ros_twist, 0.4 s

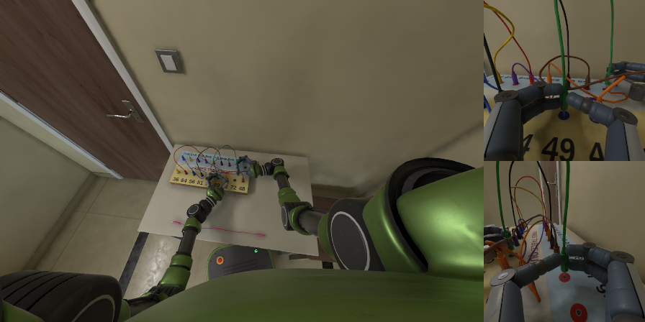R 584 -88 72, 63 77 -6, 77 -63 7, 5, tips 0 -11 128, 12 10 130, -12 11 130. L 535 23 70, 97 -26 -2, -26 -96 -8, 4, tips 0 11 128, 12 -10 130, -12 -11 130. Base. Camera 101 -15 859, 52 -12 -84, -22 -98 0

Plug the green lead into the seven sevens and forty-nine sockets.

right_twist: {linear: {x: -0.005, y: -0.007, z: -0.023}, angular: {x: -0.16, y: 0.12, z: 0.00}}
right_gripper: {position: 0.000}
right_thumb: {thumb_x: 0.000, thumb_y: 0.000, thumb_z: 0.000}
right_index: {index_x: 0.000, index_y: 0.000, index_z: 0.000}
right_middle: {middle_x: 0.000, middle_y: 0.000, middle_z: 0.000}
left_twist: {linear: {x: -0.004, y: 0.001, z: -0.022}, angular: {x: 0.01, y: 0.04, z: 0.00}}
left_gripper: {position: 0.000}
left_thumb: {thumb_x: 0.000, thumb_y: 0.000, thumb_z: 0.000}
left_index: {index_x: 0.000, index_y: 0.000, index_z: 0.000}
left_middle: {middle_x: 0.000, middle_y: 0.000, middle_z: 0.000}
cmd_vel: {linear: {x: 0.000, y: 0.000}, angular: {z: 0.000}}
